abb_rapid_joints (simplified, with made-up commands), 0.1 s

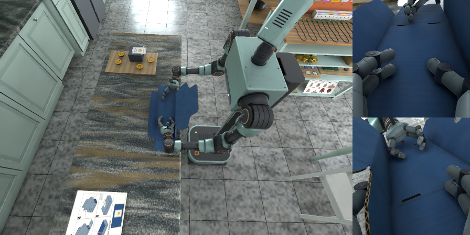R joints -2 16 84 96 -81 8, 432 -120 918, 16 97 -19, 95 -21 -25, 89, tips 0 -52 146, 12 55 147, -12 55 146. L joints 4 4 82 75 -81 -11, 462 43 898, 14 -94 -32, -98 -9 -16, 43, tips 0 31 145, 12 -29 146, -12 -30 146. Torso joints 793. Base. Camera 411 539 1910, -2 -45 -89, -100 -2 3
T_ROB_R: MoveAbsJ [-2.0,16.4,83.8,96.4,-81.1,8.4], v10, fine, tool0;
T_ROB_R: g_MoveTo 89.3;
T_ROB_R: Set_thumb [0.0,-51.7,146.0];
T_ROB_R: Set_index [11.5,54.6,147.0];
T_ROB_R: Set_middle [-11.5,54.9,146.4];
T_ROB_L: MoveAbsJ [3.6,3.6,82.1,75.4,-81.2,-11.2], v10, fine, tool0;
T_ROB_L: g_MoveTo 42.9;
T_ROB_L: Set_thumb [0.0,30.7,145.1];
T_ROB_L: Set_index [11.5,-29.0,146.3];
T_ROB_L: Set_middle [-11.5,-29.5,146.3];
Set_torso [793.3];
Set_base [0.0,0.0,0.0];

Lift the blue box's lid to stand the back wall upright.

T_ROB_R: MoveAbsJ [-1.5,16.0,82.8,95.8,-81.1,7.7], v50, fine, tool0;
T_ROB_R: g_MoveTo 74.3;
T_ROB_R: Set_thumb [0.0,-47.7,146.0];
T_ROB_R: Set_index [11.5,54.9,147.0];
T_ROB_R: Set_middle [-11.5,55.2,146.5];
T_ROB_L: MoveAbsJ [3.9,3.4,80.2,73.8,-81.4,-11.8], v150, fine, tool0;
T_ROB_L: g_MoveTo 44.4;
T_ROB_L: Set_thumb [0.0,34.8,145.7];
T_ROB_L: Set_index [11.5,-29.2,146.1];
T_ROB_L: Set_middle [-11.5,-25.6,146.7];
Set_torso [792.1];
Set_base [-0.1,-0.1,0.0];
